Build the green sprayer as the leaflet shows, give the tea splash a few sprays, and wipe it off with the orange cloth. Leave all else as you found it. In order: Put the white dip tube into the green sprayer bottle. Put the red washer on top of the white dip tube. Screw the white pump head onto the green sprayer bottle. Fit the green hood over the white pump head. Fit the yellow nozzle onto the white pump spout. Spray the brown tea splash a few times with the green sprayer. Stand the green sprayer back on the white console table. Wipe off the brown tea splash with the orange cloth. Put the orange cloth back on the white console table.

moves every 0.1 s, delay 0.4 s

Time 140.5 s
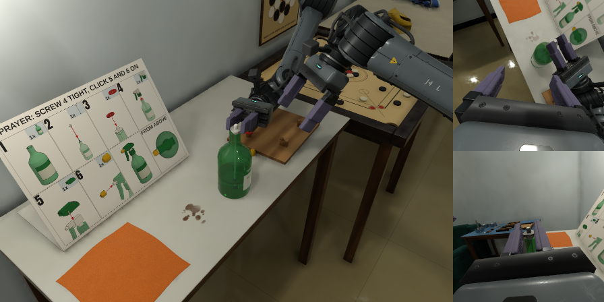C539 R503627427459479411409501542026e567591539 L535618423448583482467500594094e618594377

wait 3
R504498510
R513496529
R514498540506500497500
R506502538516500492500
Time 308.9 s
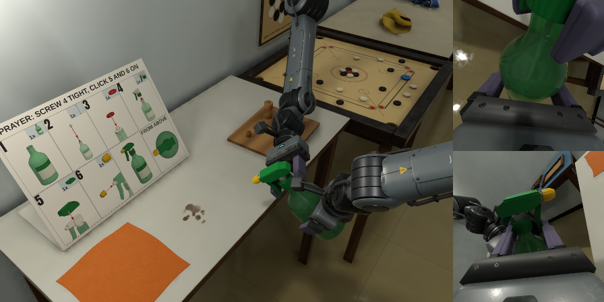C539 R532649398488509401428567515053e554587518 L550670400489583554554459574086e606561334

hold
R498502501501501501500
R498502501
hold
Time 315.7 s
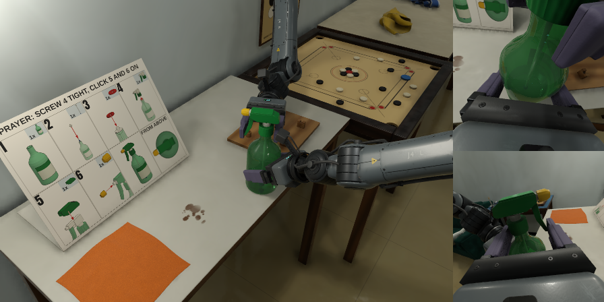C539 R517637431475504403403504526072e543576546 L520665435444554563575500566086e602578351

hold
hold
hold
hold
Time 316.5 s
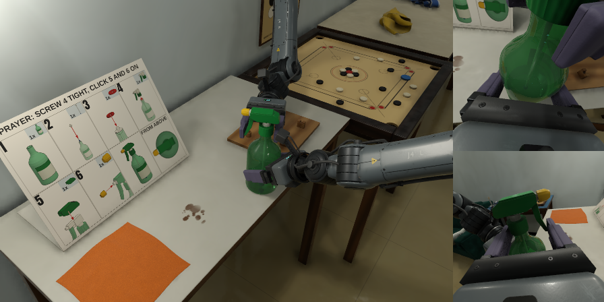C539 R517637431475504403403504526072e543576546 L520665435444554563575500566086e602578351

hold
hold
hold
hold
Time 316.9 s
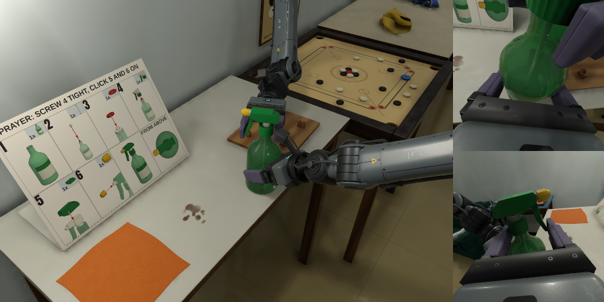C539 R517637431475504403403504526072e543576546 L520665435444554563575500566086e602578351

hold
hold
hold
hold
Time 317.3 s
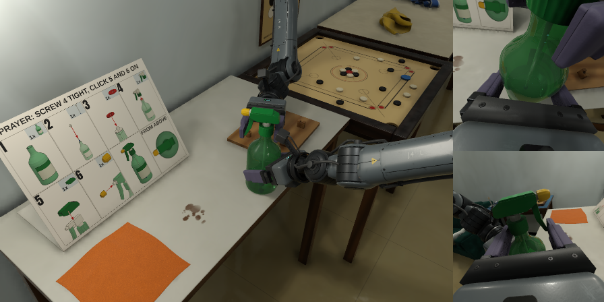C539 R517637431475504403403504526072e543576546 L520665435444554563575500566086e602578351

hold
hold
hold
hold
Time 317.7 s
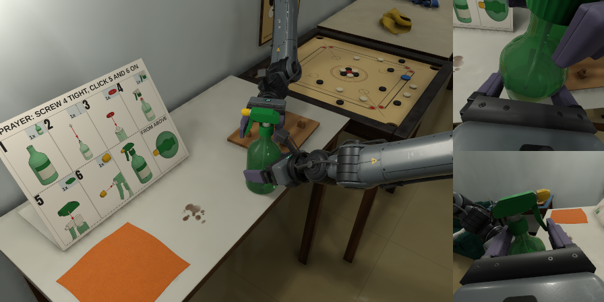C539 R517637431475504403403504526072e543576546 L520665435444554563575500566086e602578351

hold
hold
hold
hold
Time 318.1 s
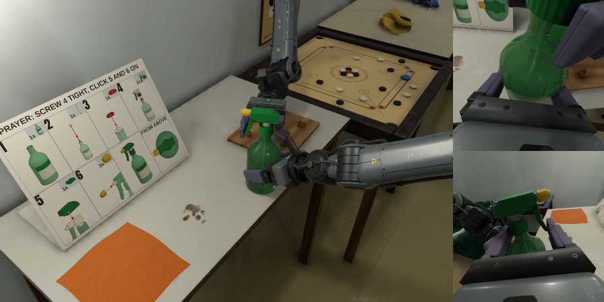C539 R517637431475504403403504526072e543576546 L520665435444554563575500566086e602578351

R501500500500500500520 L500502500500500500510
hold
hold
hold
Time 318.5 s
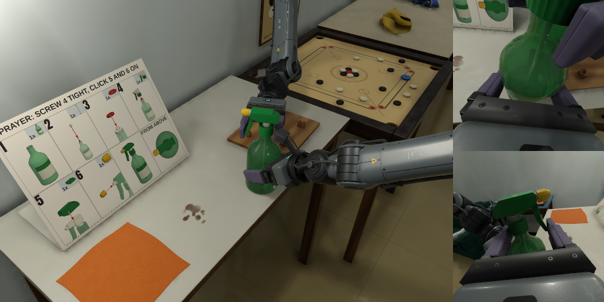C539 R517637431475504403403504526072e543576546 L520665435444554563575500566086e602578351

L500499501
R499500500
R500499505 L502496497
R505495521 L511484488
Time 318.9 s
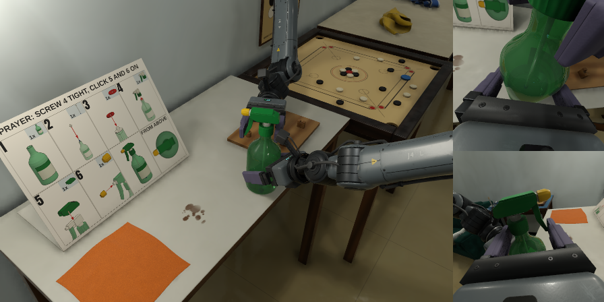C539 R518637431475504403403504526080e543576546 L520665434444554563575501567094e602579351

R509491536 L519474480
R511490541 L522471477
R510492535 L521470477
R506495520 L520470476
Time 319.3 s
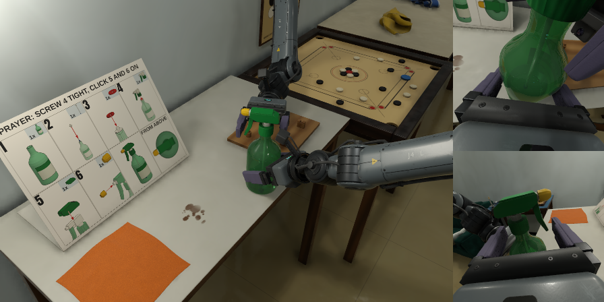C539 R518636433475504403403504526092e543574550 L521663433444554563575500566094e604576348

L521475472498500498500
L521487460491500492500
L517497457488501489500
L509501473492501493500
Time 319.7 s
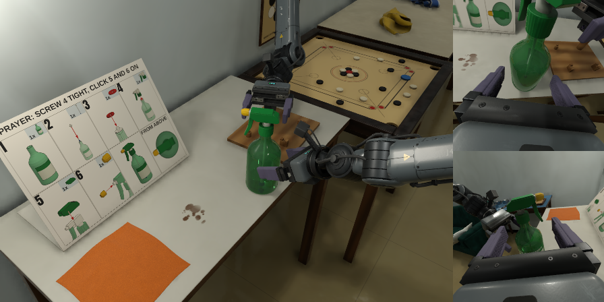C539 R522633448474504403403504526092e544570561 L529652425444554562575501567094e611568338

hold
L500501501
hold
hold
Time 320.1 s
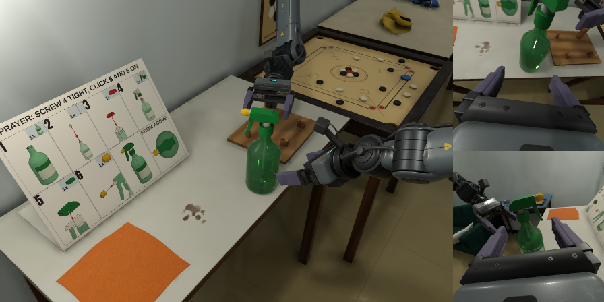C539 R522632449475504403403504526092e545569562 L538645409450566556575501566094e617554328

hold
hold
hold
hold
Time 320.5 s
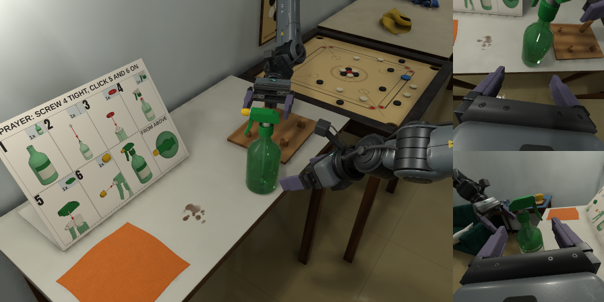C539 R522632449475504403403504526092e545569562 L539646407451568555575501566094e617553327

B507504490
B518511473
B529518459
B532520454
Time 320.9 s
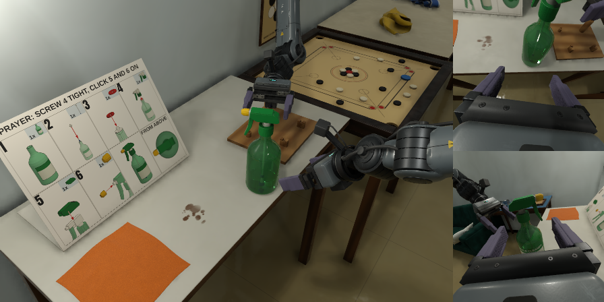C539 R522632449475504403403504526092e545569562 L539646407451568555575501566094e617553327

B527517461
B515510477
hold
hold
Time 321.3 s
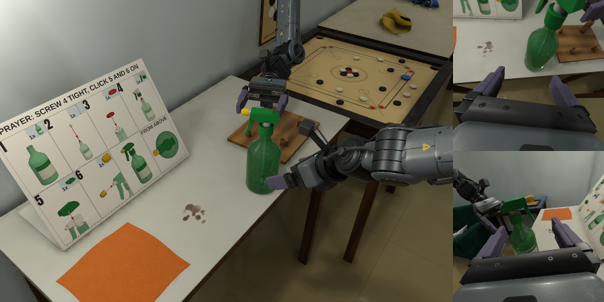C539 R514632451466504406406504534092e546569561 L526646407456568559581501559094e593553320

hold
hold
hold
hold
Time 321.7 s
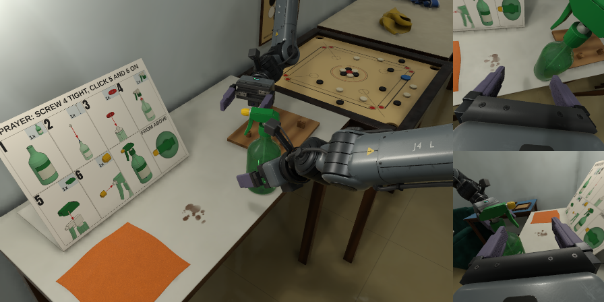C539 R508632452461504408408504540092e547569560 L518646408460568561584501554094e584553318

hold
hold
hold
hold
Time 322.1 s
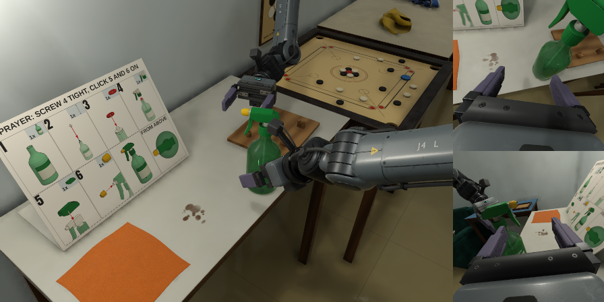C539 R508632452461504408408504539092e547569560 L518646408460568561584501554094e584553318

hold
hold
hold
L481506490498493495486
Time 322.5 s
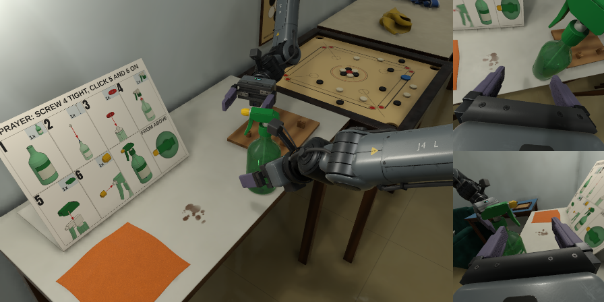C539 R508632452461504408408504539092e547569560 L518646408460568561584501554094e584553318

L463512481496485490500
L455512478495482489500
L456512477495481489500
L457513475496480490500
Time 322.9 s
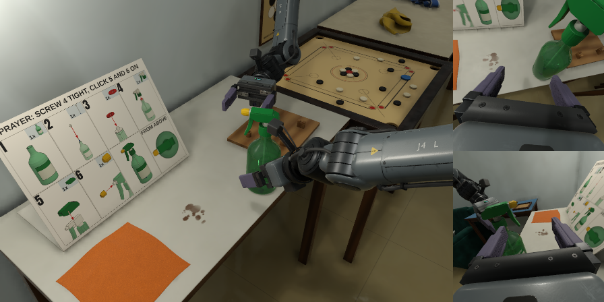C539 R508632452461504408408504539092e547569560 L518646407460569561583500555094e583553318

L457513475495480491500
L458513475495480492500
L458512475495479493500
L459512473495478495500
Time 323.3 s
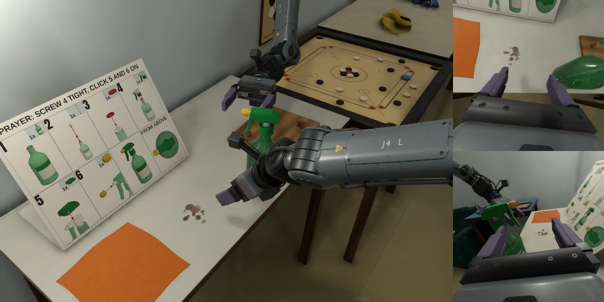C539 R508632452461504408408504540092e547569560 L498652397458579544564492576080e574558323

L459512473495478496500
L460513473496478497500
L459512473496478498500
L460512472495478499500
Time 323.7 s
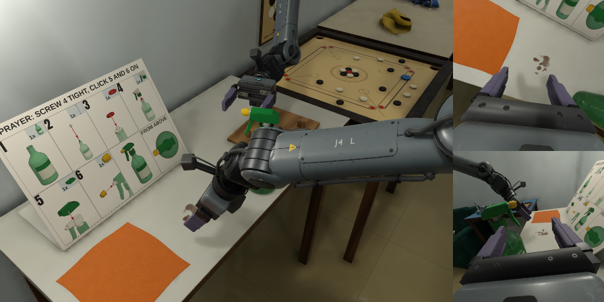C539 R508632452461504408408504540092e547569560 L482657387457586527540491591080e567561329

L463511473495479500500
L477506483497487500500
hold
hold
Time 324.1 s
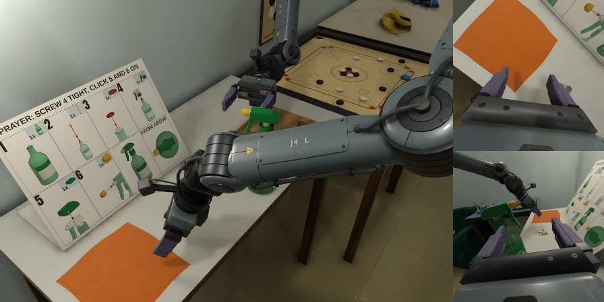C539 R508632452461504408408504540092e547569560 L464663375456589507507496600080e556566340

hold
hold
hold
hold
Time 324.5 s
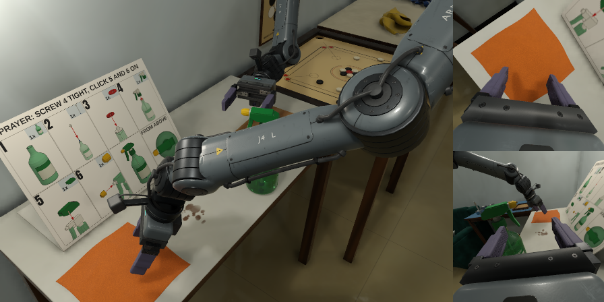C539 R508632452461504408408504540092e547569560 L453665368456590494487500599080e548567350

hold
hold
hold
hold
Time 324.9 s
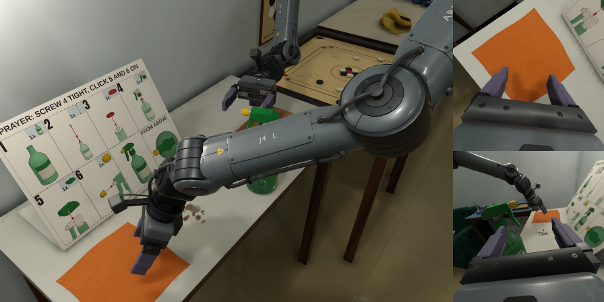C539 R508632452461504408408504539092e547569560 L454665368456590494487500599080e548567350

hold
hold
hold
hold
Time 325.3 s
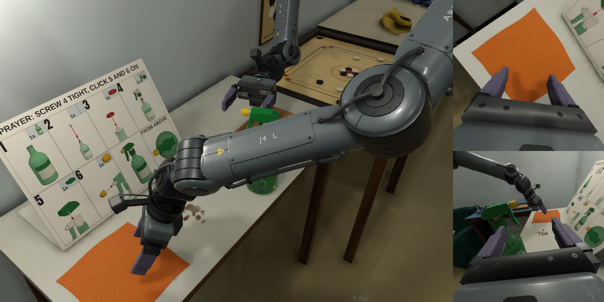C539 R508632452461504408408504539092e547569560 L454665368456590494487500599080e548567350

hold
hold
hold
hold
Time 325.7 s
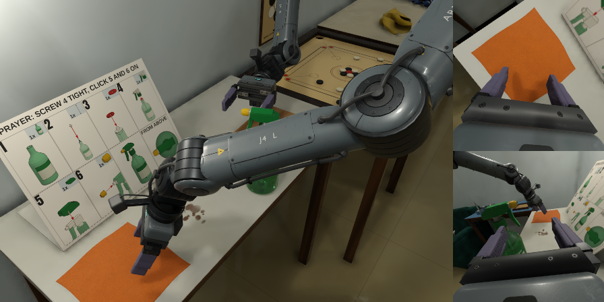C539 R508632452461504408408504539092e547569560 L454665368456590494487500599080e548567350

hold
hold
hold
hold
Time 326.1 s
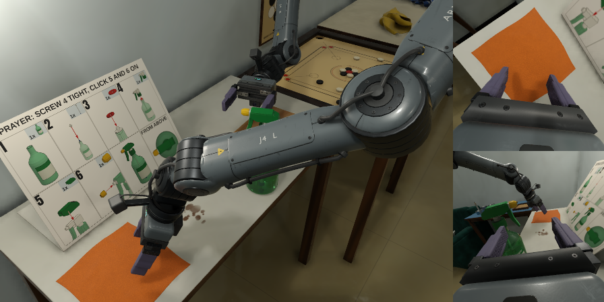C539 R508632452461504408408504539092e547569560 L454665368456590494487500599080e548567350

hold
hold
hold
hold
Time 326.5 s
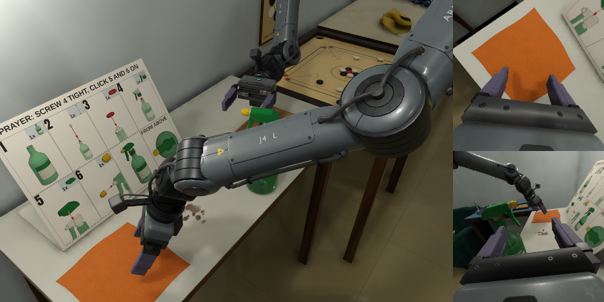C539 R508632452461504408408504539092e547569560 L454665368456590494487500599080e548567350

hold
hold
hold
hold
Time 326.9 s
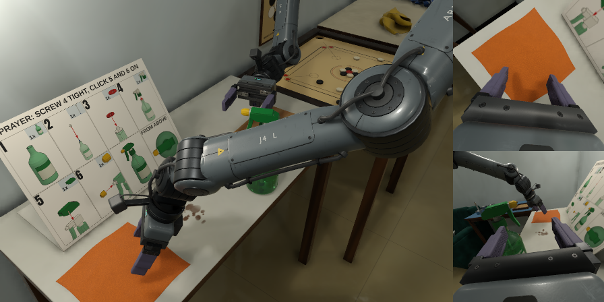C539 R508632452461504408408504539092e547569560 L454665368456590494487500599080e548567350

hold
hold
hold
hold
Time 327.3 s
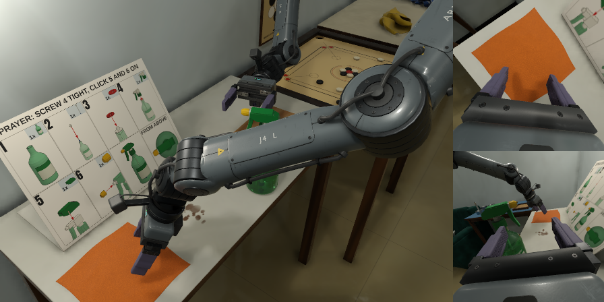C539 R508632452461504408408504539092e547569560 L454665368456590494487500599080e548567350

hold
hold
hold
hold
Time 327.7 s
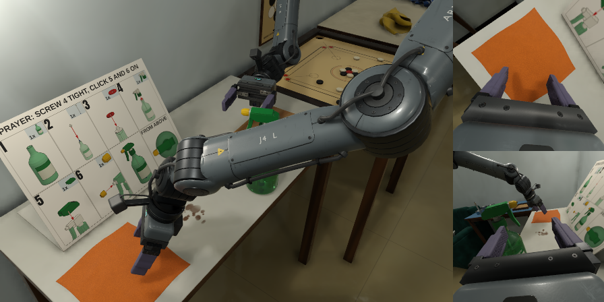C539 R508632452461504408408504539092e547569560 L454665368456590494487500599080e548567350

hold
hold
hold
hold
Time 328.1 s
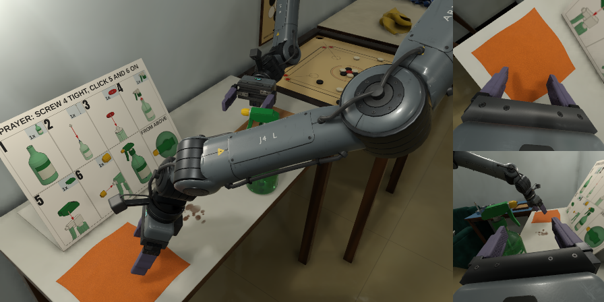C539 R508632452461504408408504539092e547569560 L454665368456590494487500599080e548567350

hold
hold
hold
hold
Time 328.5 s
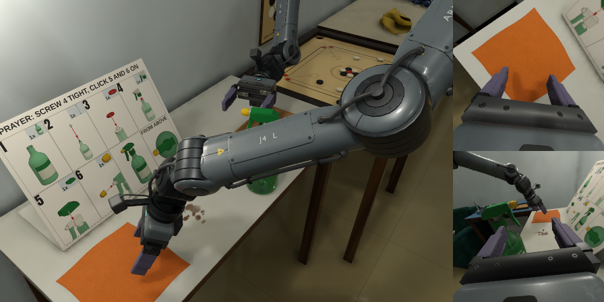C539 R508632452461504408408504539092e547569560 L454665368456590494487500599080e548567350

hold
hold
hold
hold
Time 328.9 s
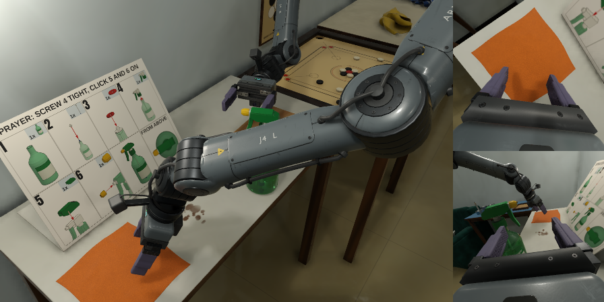C539 R508632452461504408408504539092e547569560 L454665368456590494487500599080e548567350

hold
hold
hold
hold
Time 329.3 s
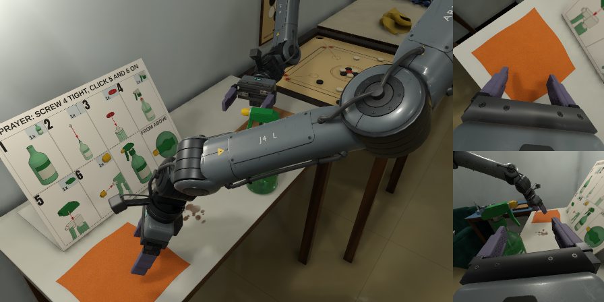C539 R508632452461504408408504539092e547569560 L454665368456590494487500599080e548567350

hold
hold
hold
hold
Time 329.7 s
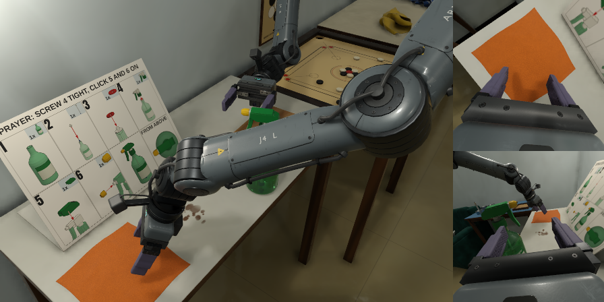C539 R508632452461504408408504539092e547569560 L454665368456590494487500599080e548567350

hold
hold
hold
hold
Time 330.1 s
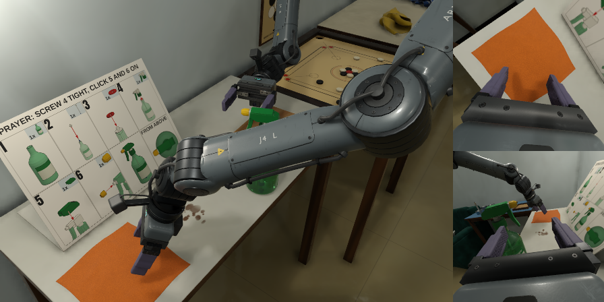C539 R508632452461504408408504539092e547569560 L454665368456590494487500599080e548567350

hold
hold
hold
hold
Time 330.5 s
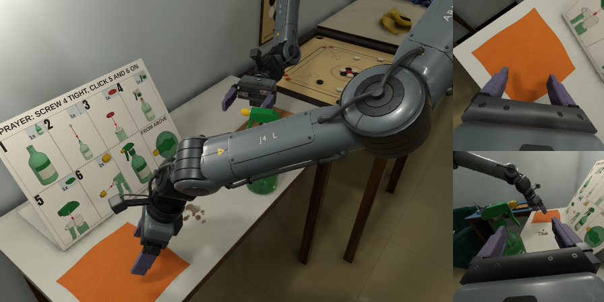C539 R508632452461504408408504539092e547569560 L454665368456590494487500599080e548567350

hold
hold
hold
hold
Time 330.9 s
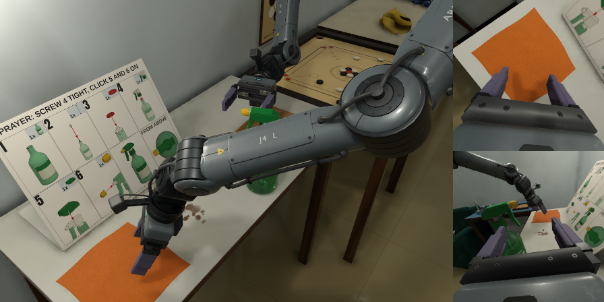C539 R508632452461504408408504539092e547569560 L454665368456590494487500599080e548567350

hold
hold
hold
hold
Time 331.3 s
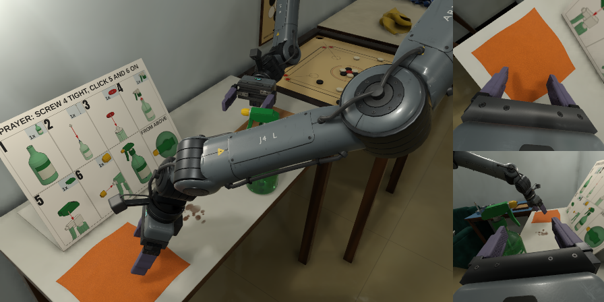C539 R508632452461504408408504539092e547569560 L454665368456590494487500599080e548567350

hold
hold
hold
hold
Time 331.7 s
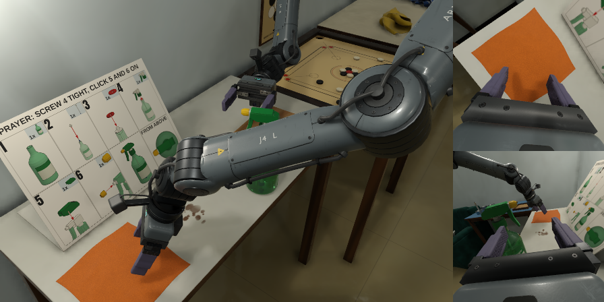C539 R508632452461504408408504539092e547569560 L454665368456590494487500599080e548567350

hold
hold
hold
hold
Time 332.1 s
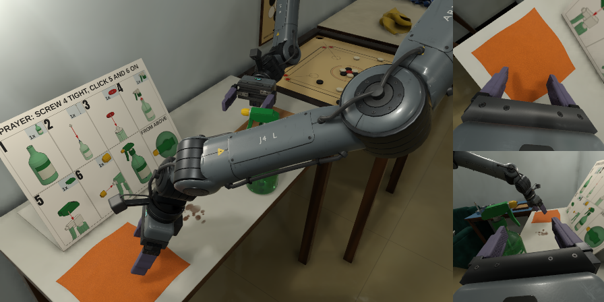C539 R508632452461504408408504539092e547569560 L454665368456590494487500599080e548567350

hold
hold
hold
hold
